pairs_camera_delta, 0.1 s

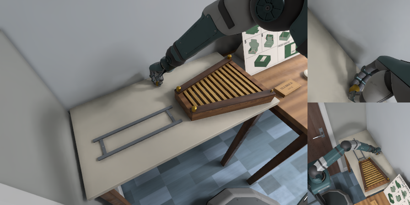R 19 -95 822, 9 63 77, -58 -60 55, 9, tips 16 34 124, 24 59 125, 6 58 125. Base. Camera 594, -9 -63 -78

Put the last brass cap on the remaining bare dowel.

position x=+0 y=+0 z=+0 rotation rx=-0.1 ry=-0.1 rz=+0.0 grip=-9 thumb thumb_x=+0 thumb_y=+8 thumb_z=-2 index index_x=-1 index_y=-5 index_z=-2 middle middle_x=+0 middle_y=-4 middle_z=-2 | base forward=+0 left=+0 turn_left=+0.0
